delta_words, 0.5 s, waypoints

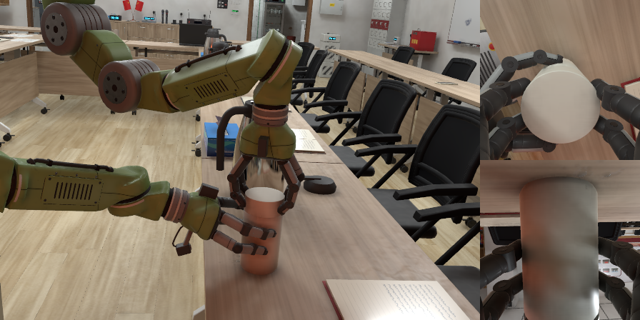R 65 393 805, 94 31 14, -14 0 99, 60, tips 19 -37 145, 18 39 147, -18 37 147, -18 -39 145. L 66 330 805, 3 99 11, 97 0 -26, 55, tips 19 35 146, 18 -35 146, -18 -34 146, -18 36 146. Camera 465, 2 31 95, 100 -7 0

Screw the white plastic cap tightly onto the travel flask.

R left 1 away 1 ccw 2 open 19t500488501i500510499m500512499r500489501 L left 1 down 3 away 1 cw 2 open 4t500502500i500499500m500499500r500502500
